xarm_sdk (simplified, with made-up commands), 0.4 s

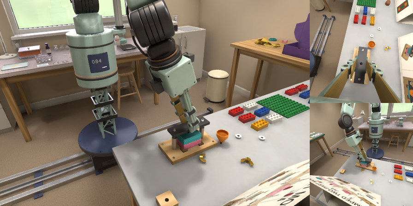R 951 99 115, 0 36 -93, 100 -1 -1, 39. Camera 1393 -244 500, -78 39 -49, 46 89 -3
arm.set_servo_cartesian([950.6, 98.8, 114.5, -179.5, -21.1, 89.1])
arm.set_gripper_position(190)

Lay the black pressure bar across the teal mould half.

arm.set_servo_cartesian([950.5, 98.8, 104.9, -179.5, -21.1, 89.1])
arm.set_gripper_position(149)
